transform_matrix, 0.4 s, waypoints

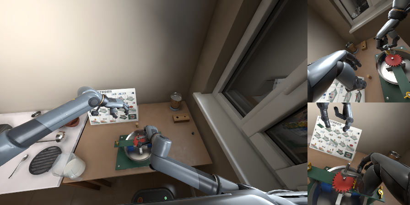R 426 26 191, 11 36 -93, 99 -7 9, 1, tips 16 33 107, 25 56 109, 6 45 63, -14 43 56. L 529 167 294, 0 -1 -100, -42 91 -1, 44, tips 17 -16 124, 26 -77 125, 6 -77 125, -13 -41 67. Base. Head -4 46. Camera 129 -6 798, 69 -5 -72, -7 -100 0
right matrix: 0.033 0.994 0.107 0.426 0.930 -0.069 0.360 0.026 0.365 0.088 -0.927 0.191; gripper: 0.001; thumb: 0.016 0.033 0.107; index: 0.025 0.056 0.109; middle: 0.006 0.045 0.063; ring: -0.014 0.043 0.056
left matrix: -0.907 -0.422 0.001 0.529 -0.422 0.907 -0.007 0.167 0.002 -0.006 -1.000 0.294; gripper: 0.044; thumb: 0.017 -0.016 0.124; index: 0.026 -0.077 0.125; middle: 0.006 -0.077 0.125; ring: -0.013 -0.041 0.067
base: 0.000 0.000 0.000
head: -0.072 0.802

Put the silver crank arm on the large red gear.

right matrix: 0.030 0.993 0.118 0.429 0.961 -0.061 0.271 0.027 0.276 0.105 -0.955 0.188; gripper: 0.000; thumb: 0.019 0.048 0.101; index: 0.024 0.042 0.098; ring: -0.013 0.042 0.057
left matrix: -0.907 -0.422 0.000 0.530 -0.422 0.907 -0.006 0.168 0.003 -0.006 -1.000 0.294; index: 0.027 -0.077 0.125
